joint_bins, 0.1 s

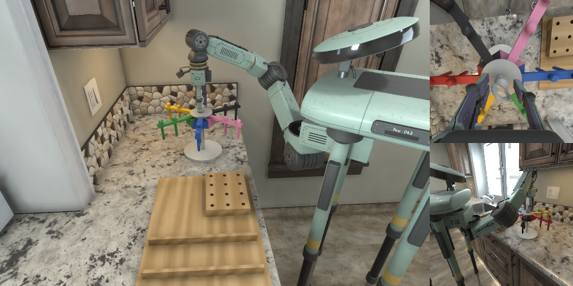R joints 47 121 -61 90 124 -115 -151, 643 59 229, 0 0 -100, -50 87 0, 48. Torso joints 602. Base. Camera 27 841 654, 49 -70 -52, -83 -56 -2

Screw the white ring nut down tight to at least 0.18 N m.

128 128 128 128 128 128 117 103 128 128 128 128
